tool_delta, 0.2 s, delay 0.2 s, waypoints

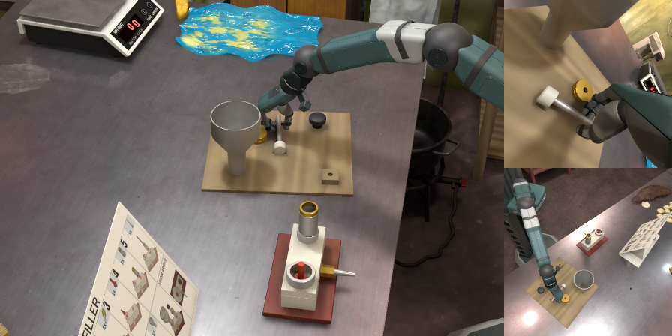R 55 1304 1685, 23 96 16, -96 19 23, 17, tips 15 31 124, 24 65 126, 6 63 125. Base. Camera 1334, -1 65 76, 100 1 0

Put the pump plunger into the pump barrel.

R518495495500500500502t500499500i501501501m500500500 B500500500
